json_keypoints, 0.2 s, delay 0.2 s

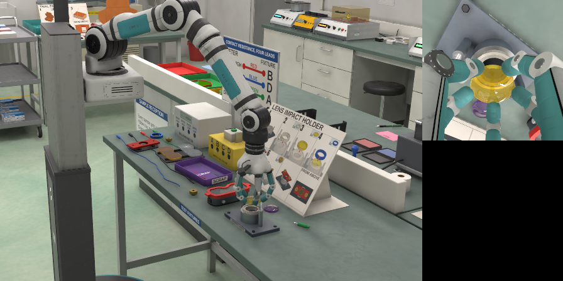R 389 -530 91, 0 0 -100, 19 98 0, 46, tips 0 -29 146, 28 -9 146, 18 25 146, -18 27 146, -30 -9 146. Base. Camera -374 -2093 861, 35 88 -32, 93 -36 2
{"arm": {"points": [388.7, -530.4, 210.7, 382.5, -562.7, 90.8, 394.9, -498.2, 90.7], "thumb": [0.0, -29.2, 146.3], "index": [28.0, -8.9, 146.4], "middle": [18.1, 25.1, 146.2], "ring": [-18.2, 26.7, 146.4], "little": [-29.8, -9.4, 146.2]}, "base": [0.0, 0.0, 0.000]}

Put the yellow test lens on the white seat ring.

{"arm": {"points": [387.6, -530.2, 191.9, 382.9, -555.3, 72.0, 392.5, -505.3, 71.9], "thumb": [0.0, -23.3, 143.9], "index": [22.7, -7.0, 144.3], "middle": [13.7, 19.6, 143.7], "ring": [-12.8, 19.5, 143.4], "little": [-22.7, -7.2, 143.7]}, "base": [0.0, 0.2, 0.000]}
